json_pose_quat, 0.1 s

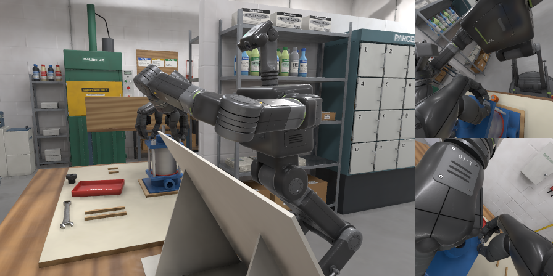R 478 -43 187, 10 3 -99, 96 27 10, 9, tips 14 34 124, 24 58 126, 6 58 125, -9 40 58, -21 40 53. L 395 45 188, -8 -7 -99, 74 66 -10, 9, tips 15 -35 124, 24 -60 125, 6 -59 125, -10 -40 58, -22 -41 52. Base. Camera 647 971 343, -35 -92 -16, -93 36 1
{"right": {"position": [0.478, -0.043, 0.187], "rotation": [0.031, 0.602, 0.797, 0.041], "gripper": 0.009, "thumb": [0.014, 0.034, 0.124], "index": [0.024, 0.058, 0.126], "middle": [0.006, 0.058, 0.125], "ring": [-0.009, 0.040, 0.058], "little": [-0.021, 0.040, 0.053]}, "left": {"position": [0.395, 0.045, 0.188], "rotation": [0.022, -0.410, -0.911, 0.047], "gripper": 0.009, "thumb": [0.015, -0.035, 0.124], "index": [0.024, -0.060, 0.125], "middle": [0.006, -0.059, 0.125], "ring": [-0.010, -0.040, 0.058], "little": [-0.022, -0.041, 0.052]}, "base": [0.000, 0.000, 0.000]}

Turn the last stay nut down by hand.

{"right": {"position": [0.478, -0.044, 0.187], "rotation": [0.021, 0.423, 0.905, 0.047], "gripper": 0.014, "thumb": [0.015, 0.032, 0.124], "index": [0.024, 0.061, 0.126], "middle": [0.007, 0.061, 0.125]}, "left": {"position": [0.393, 0.045, 0.188], "rotation": [0.012, -0.207, -0.977, 0.051], "gripper": 0.012, "thumb": [0.015, -0.034, 0.123], "index": [0.024, -0.062, 0.125], "middle": [0.006, -0.060, 0.125], "ring": [-0.010, -0.041, 0.058], "little": [-0.022, -0.041, 0.053]}}
